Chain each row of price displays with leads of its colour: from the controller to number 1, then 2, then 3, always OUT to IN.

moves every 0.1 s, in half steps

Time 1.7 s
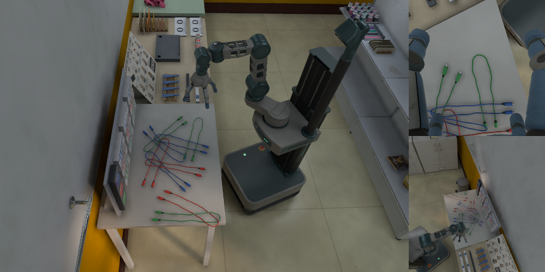C552 R503799555500600500541500409161t500407658i593500658m500593658r407500658e574727570

hold
R500494500
R500482500e500482500
R500466500e500464500
R500452500e500454500
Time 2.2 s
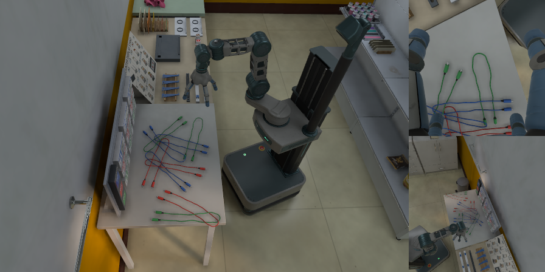C552 R503793555500600500541500409161t500407658i593500658m500593658r407500658e574724570

R500448500e500456500
R500450500e500456500
R500454500e500456500
R500456500e500456500
R500464500e500456500
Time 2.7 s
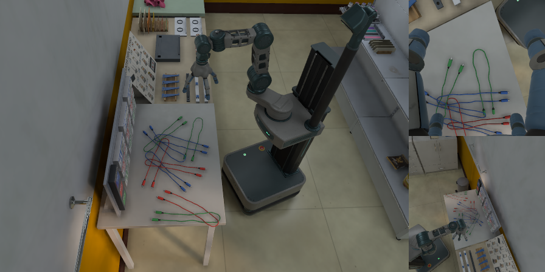C552 R503781555500600500541500409161t500407658i593500658m500593658r407500658e574712570

R500480500e498466499
hold
hold
hold
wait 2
B500500501
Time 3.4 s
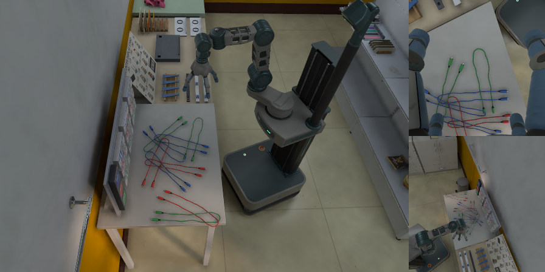C552 R503779555500600500541500409161t500407658i593500658m500593658r407500658e574708570

B500500507
B500500518
B500500530
R501500498 B500500541
B500500550
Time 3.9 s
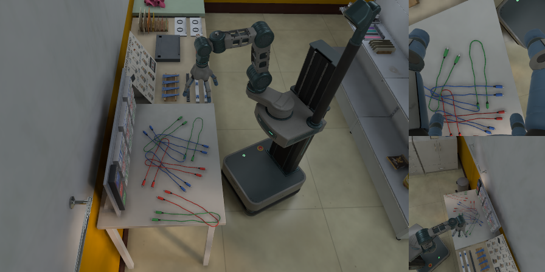C552 R503779545500600500548500412161t500407658i593500658m500593658r407500658e572708566

R501500498 B500500558
R499500497 B500500564
B500500570
R501500498 B500500575
B500500578
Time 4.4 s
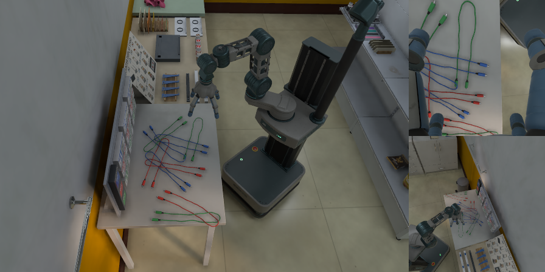C552 R509780514500600500569500427161t500407658i593500658m500593658r407500658e571708551

B500500579
B500500579
B500500577
B500500573
B500500567
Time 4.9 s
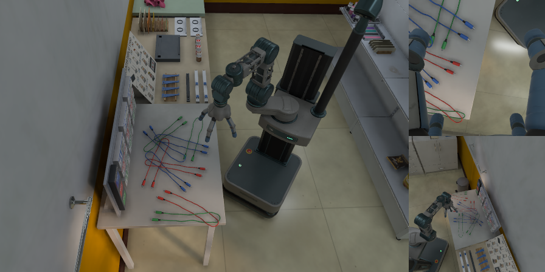C552 R525780481500600500587500450161t500407658i593500658m500593658r407500658e574708534

B500500561
B500500553
B500500544
R498500501 B500500533
B500500523
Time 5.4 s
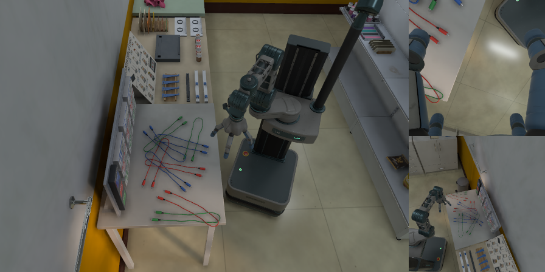C552 R541780462500600500595500467161t500407658i593500658m500593658r407500658e578708524

B500500512
R499498503 B503500503
B512500499
B525500499
B538500500
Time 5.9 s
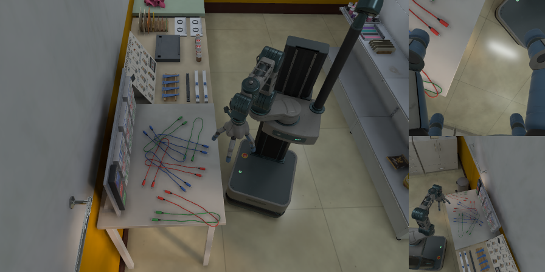C552 R541779456500600499595500469161t500407658i593500658m500593658r407500658e577708518

B548500500
B555500500
B560500500
B563500500
B562500500
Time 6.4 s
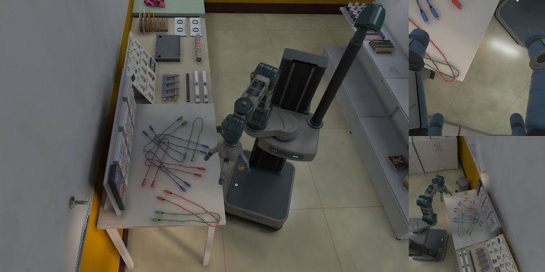C552 R531779427500600500595500469161t500407658i593500658m500593658r407500658e568708489

B557500500
B550500501
B541500501
B529500500
B516500500
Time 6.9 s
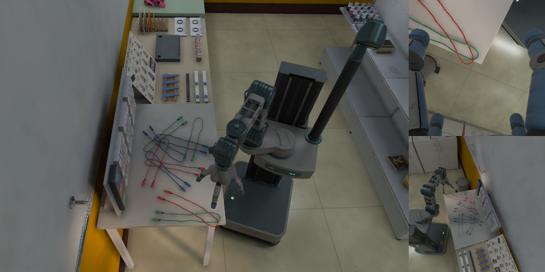C552 R524780402500600500595500469161t500407658i593500658m500593658r407500658e560708465

B505500498
B500500492
B499500481
B500500470
R498500501 B500500460
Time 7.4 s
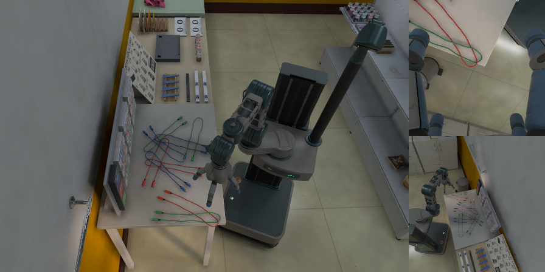C552 R519779406500600500594500465161t500407658i593500658m500593658r407500658e558708467

R498500501 B500500452
R498500501 B500500444
R498500501 B500500437
B500500431
B500500427
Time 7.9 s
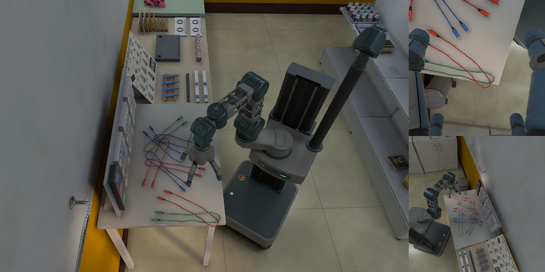C552 R502779428500600500584500445161t500407658i593500658m500593658r407500658e554708478

B500500423
B500500421
R499500501 B500500420
B500500420
B500500422
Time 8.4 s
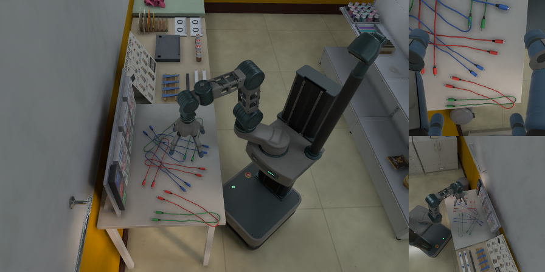C552 R487779463500600500564500423161t500407658i593500658m500593658r407500658e552708496

B500500425
B500500430
B500500436
R501500498 B500500444
B500500452
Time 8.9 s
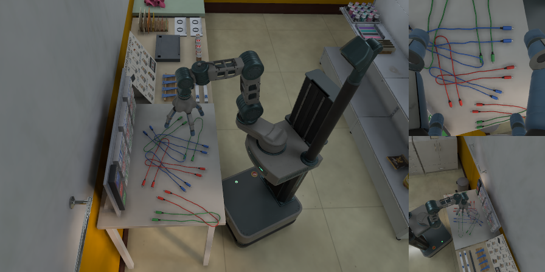C552 R484779495500600500542500409161t500407658i593500658m500593658r407500658e554708511

B500500460
R501500498 B500500469
B500500480
B500500490
R500500498
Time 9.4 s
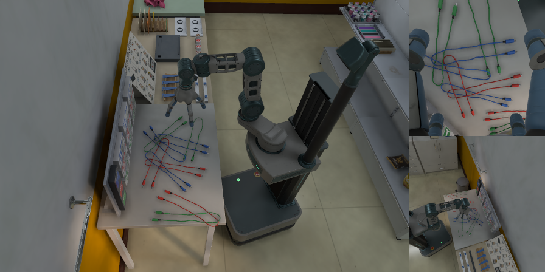C552 R485779508500600500533500406161t500407658i593500658m500593658r407500658e557708516

R500500498
hold
hold
Rt500501500i499500500m500499500r501500500
R497504504498506502500t500512500i488500500m500488500r512500500
R494510507495514503500
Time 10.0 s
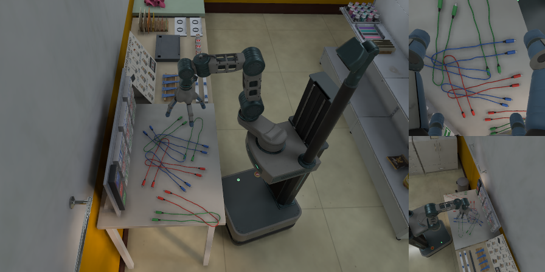C552 R485780508499600499531500405161t500410658i591500658m500591658r409500658e557708516

R489518514493526505500t500511500i489500500m500489500r511500500
R484524519491536506500t500510499i490500499m500490499r510500499
R481532524485548511500t500511500i489500500m500489500r511500500
R478538528485556515500t500511500i489500500m500489500r511500500
R475542530486560517500t500511500i489500500m500489500r511500500
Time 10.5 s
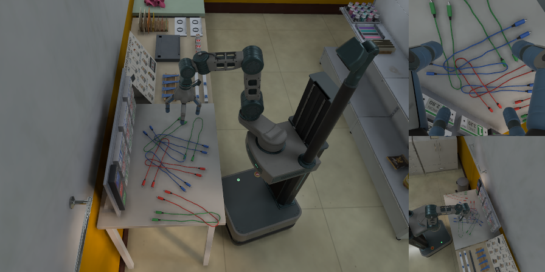C552 R481786512492599492502492400129t500427658i574500658m500574658r426500658e557708519

R473542529488560518500t500504500i495500500m500495500r505500500
R474542527490560520500t500515499i478500499m500478499r522500499
R476540528492560521500t500502500i497500500m500497500r503500500
R481536524494552519500t500516499i478500498m500478498r522500498
R484530519497542516500t500495500i506500500m500506500r494500500
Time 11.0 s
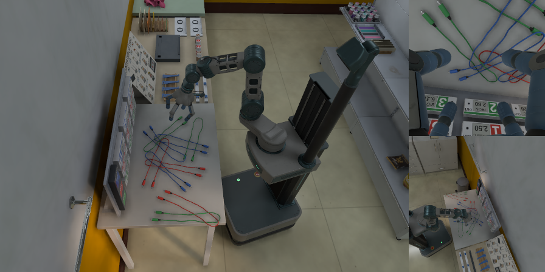C552 R473798520469595493449477417098t500441657i558500658m500558658r442500658e559708520

R487520514499530512500
R492512509500520508500
R497506503501510504500
hold
R500500500
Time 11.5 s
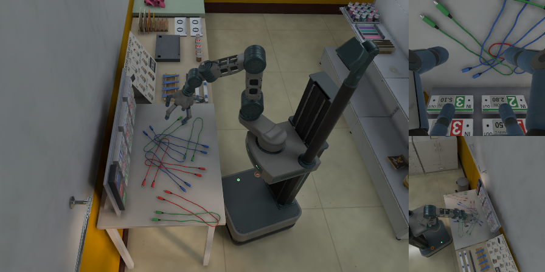C552 R471801522462593498438473426108t500436657i563500658m500563658r437500658e560708519

hold
hold
R492504500500506500500t500512500i489500500m500489500r511500500
R484510501500516500500
R469518504500528500500t500512500i489500500m500489500r511500500
R456524505500538500500t500512500i488500500m500488500r512500500
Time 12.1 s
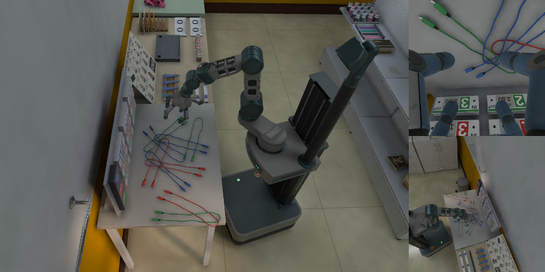C552 R467803523463593502430473433088t500447657i554500658m500554658r446500658e555708518

R441532506500550500500t500512500i488500500m500488500r512500500
R433538506502560500500t500512500i487500500m500487500r513500500
R429542507502566500500t500512500i487500500m500487500r513500500
R427542509502566502500t500504499i493500498m500493498r507500498
R426542511503566503500t500514495i478500492m500478492r522500492
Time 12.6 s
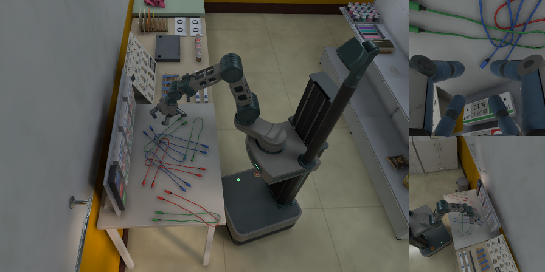C552 R450813525469593520406474477054t500464657i537500658m500537658r463500658e532714509

R429540509503564503500t500504499i494500498m500494498r506500498
R438534505502556502500t500514495i479500492m500479492r521500492
R448528505502546500500t500496503i506500504m500506504r494500504
R462520506502534500500t500505499i492500498m500492498r508500498
R475514503502522502500t500493504i511500505m500511505r489500505
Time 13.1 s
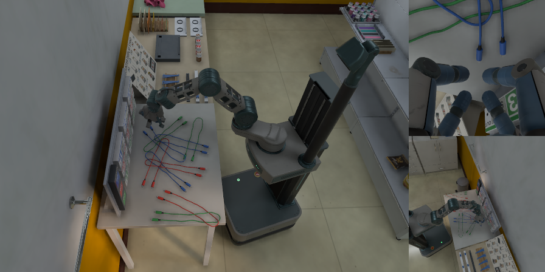C552 R436821527482592533406474521035t500471656i525500655m500525655r475500655e510727500

R489506502502510502500
hold
hold
R500500500t500499500
hold
hold
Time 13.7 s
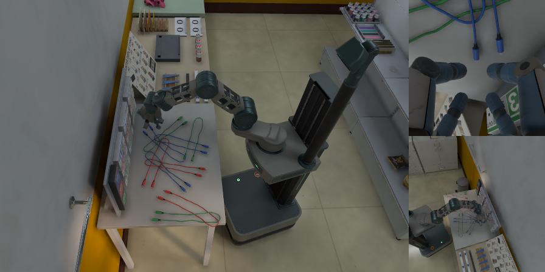C552 R434822528482592535407472525046t500467658i532500657m500532657r468500657e508729500

R500516502507498504500t500506500i495500500m500495500r505500500
R499534504515498507500t500505500
R499554504524496513500t500505500e486524479
R499564506529496516500i499500500m500499500r501500500
R501558506524496513500t500508497i489500496m500489496r511500496
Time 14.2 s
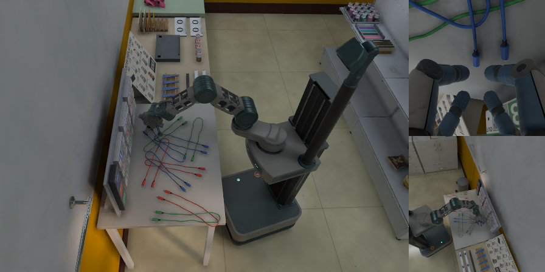C552 R434832529474584548409462518036t500473658i528500657m500528657r472500657e505734495

R500544502515496507500t500502500i498500500m500498500r502500500
R500530500505498503500t500507497i489500496m500489496r511500496
R500524500t500498501i503500501m500503501r497500501
R500514498t500498501i503500502m500503502r497500502
hold
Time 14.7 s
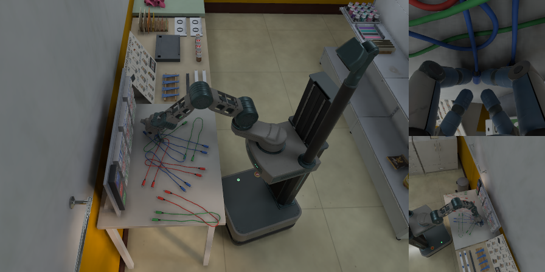C552 R434839530471580552411458515025t500478656i521500655m500521655r479500655e502738493

Rt500496502
R500504500t500503501i497500501m500495500r505500500
Rt500505499i495500498m500492497r508500497
Rt500515493i477500488m500474487r526500487
Rt500524485i463500475m500462474r538500474
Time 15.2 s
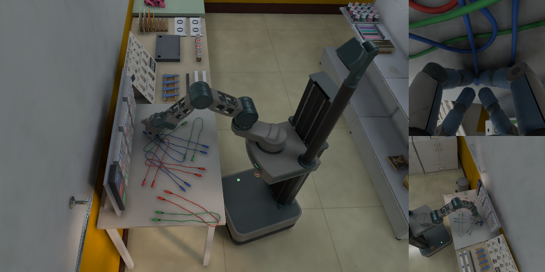C552 R434840530471580552411458515016t500481656i519500655m500516655r484500655e502738493

Rt500524485i464500474m500466475r534500475
Rt500517490i474500483m500481487r519500487
Rt500511494i481500489m500489493r511500493
Rt500508496i486500492m500493496r507500496
hold
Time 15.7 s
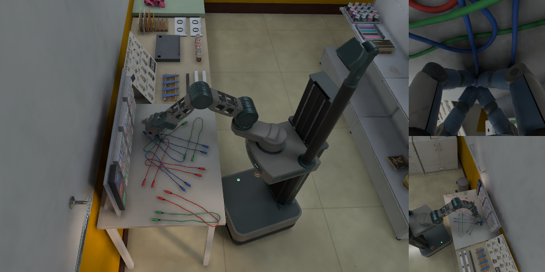C552 R434840530471580552411458515009t500482655i516500655m500510652r490500652e502738493

Ri485500492
hold
hold
hold
hold
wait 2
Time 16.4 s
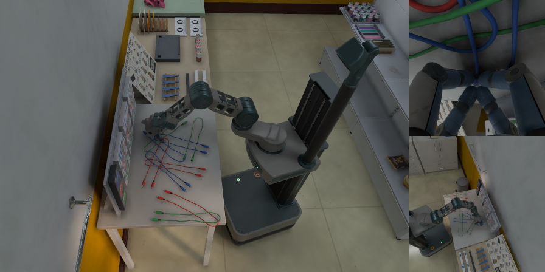C552 R434840530471580552411458515009t500482655i516500655m500510652r490500652e502738493

R500494500
R500486498
R503470495
R506456491
R509434488502498500500
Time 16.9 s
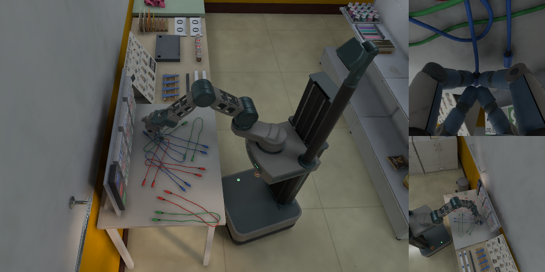C552 R435832528470580552411458514009t500482655i516500655m500510652r490500652e505735493

R510414484503494503500
R514398481505488503500
R519386479509480506500t500512494i480500489m500488493r512500493
R521378478513474507500t500515492i476500485m500484489r516500489
R521374476514468509500t500518490i473500482m500480486r520500486
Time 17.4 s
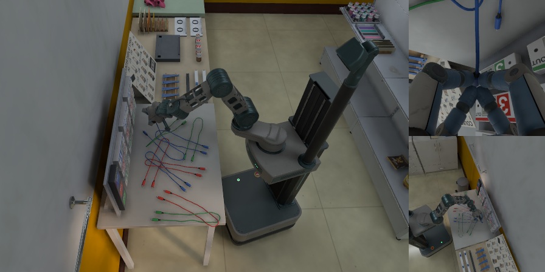C552 R438807523459575552412453499008t500482655i516500655m500509652r491500652e521719492

R521372476514466511500t500521488i469500478m500477483r523500483
R523370478514464513500t500523486i466500475m500474480r526500480e605456536
R523370476511464515500t500524485i465500473m500473478r527500478
R521370478511466515500
R520372476511466515500t500521486
